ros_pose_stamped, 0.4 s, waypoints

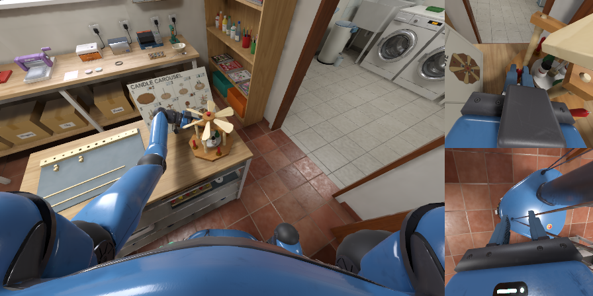R 82 -215 667, -35 1 -94, -58 79 22, 40. L 705 130 855, 17 -89 -42, -98 -19 0, 12. Base. Camera 101 2 1465, 58 2 -82, 3 -100 0
right_pose: {position: {x: 0.0821, y: -0.2151, z: 0.6669}, orientation: {x: 0.322, y: -0.930, z: -0.061, w: 0.166}}
right_gripper: {position: 0.0400}
left_pose: {position: {x: 0.7049, y: 0.1300, z: 0.8552}, orientation: {x: 0.651, y: -0.535, z: 0.415, w: 0.344}}
left_gripper: {position: 0.0125}
base: {forward: 0.0000, left: 0.0000, turn_left: 0.000}

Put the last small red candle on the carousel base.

right_pose: {position: {x: 0.0825, y: -0.2155, z: 0.6676}, orientation: {x: 0.323, y: -0.930, z: -0.063, w: 0.162}}
left_pose: {position: {x: 0.7051, y: 0.1300, z: 0.8522}, orientation: {x: 0.655, y: -0.530, z: 0.417, w: 0.342}}
left_gripper: {position: 0.0265}
base: {forward: -0.0004, left: 0.0006, turn_left: 0.000}
